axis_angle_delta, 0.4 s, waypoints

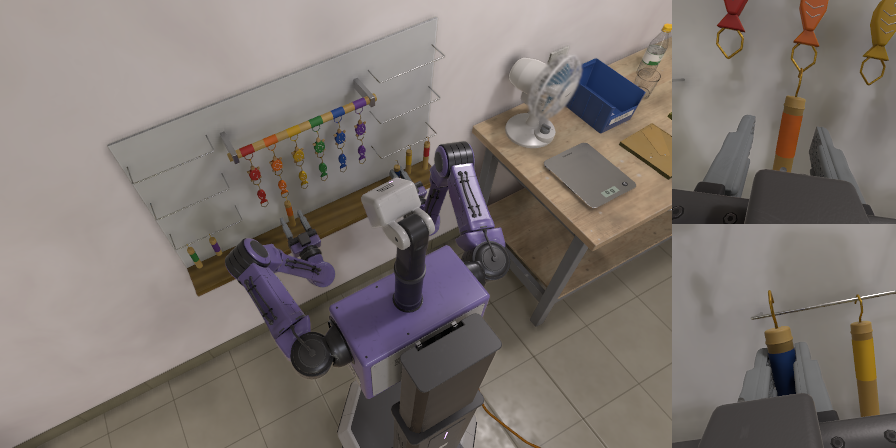R 586 -310 160, 97 -2 25, -2 -100 0, 21. L 585 89 178, 97 -2 26, -2 -100 0, 51. Base. Camera -372 308 1445, 55 -21 -81, -47 -88 -9

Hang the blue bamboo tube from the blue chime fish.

right position: -1.3 10.1 2.9; rotation: -0.40 -0.91 0.10 0.2; gripper: 1.6
left position: -0.7 16.2 -2.7; rotation: -0.36 -0.59 0.73 0.3
base: 0.0 0.0 0.0
